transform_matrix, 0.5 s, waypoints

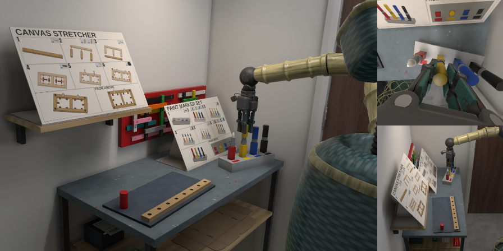R 768 -487 979, -1 -1 -100, -17 -99 1, 24. Base. Camera -167 715 1368, 71 -65 -25, -66 -75 5
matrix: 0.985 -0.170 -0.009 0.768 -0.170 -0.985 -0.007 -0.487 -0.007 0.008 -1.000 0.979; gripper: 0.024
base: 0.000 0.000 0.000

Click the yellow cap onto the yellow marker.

matrix: 0.985 -0.170 -0.008 0.768 -0.170 -0.985 -0.007 -0.487 -0.007 0.008 -1.000 0.952; gripper: 0.013
